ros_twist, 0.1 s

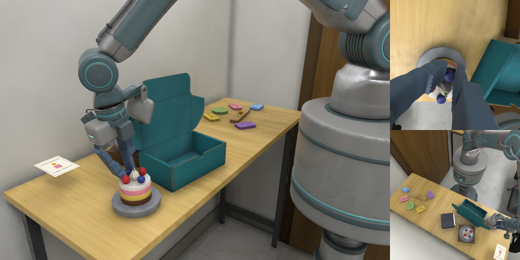R 340 507 83, 3 -20 -98, 17 -96 21, 15. Camera -242 799 434, 70 -61 -37, -65 -76 1

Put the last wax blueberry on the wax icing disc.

twist: {linear: {x: 0.000, y: 0.001, z: 0.019}, angular: {x: 0.00, y: 0.00, z: 0.00}}
gripper: {position: 0.010}
